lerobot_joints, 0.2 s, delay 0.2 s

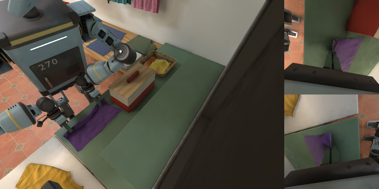R joints 72 47 -106 135 -161 80 3, 314 -162 22, 42 6 -91, -90 -12 -42, 3. L joints 98 7 -132 128 -141 83 56, 280 70 21, 42 5 -91, 90 14 42, 2. Torso joints 487. Base. Camera 872 -122 817, -44 45 -78, 70 71 1
{"right_j1.pos": 71.8, "right_j2.pos": 46.7, "right_j3.pos": -106.2, "right_j4.pos": 134.6, "right_j5.pos": -160.7, "right_j6.pos": 79.6, "right_j7.pos": 2.7, "right_grip.pos": 2, "left_j1.pos": 97.6, "left_j2.pos": 6.7, "left_j3.pos": -132.4, "left_j4.pos": 128.2, "left_j5.pos": -141.2, "left_j6.pos": 82.8, "left_j7.pos": 56.4, "left_grip.pos": 2, "t1.pos": 486.7, "forward.pos": 0.0, "left.pos": 0.0, "turn_left.pos": 0.0}

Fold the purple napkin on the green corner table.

{"right_j1.pos": 71.8, "right_j2.pos": 46.7, "right_j3.pos": -106.2, "right_j4.pos": 134.6, "right_j5.pos": -160.7, "right_j6.pos": 79.6, "right_j7.pos": 2.7, "right_grip.pos": 22, "left_j1.pos": 97.5, "left_j2.pos": 6.7, "left_j3.pos": -132.4, "left_j4.pos": 128.2, "left_j5.pos": -141.2, "left_j6.pos": 82.8, "left_j7.pos": 56.4, "left_grip.pos": 22, "t1.pos": 486.7, "forward.pos": 0.0, "left.pos": -0.1, "turn_left.pos": 0.0}
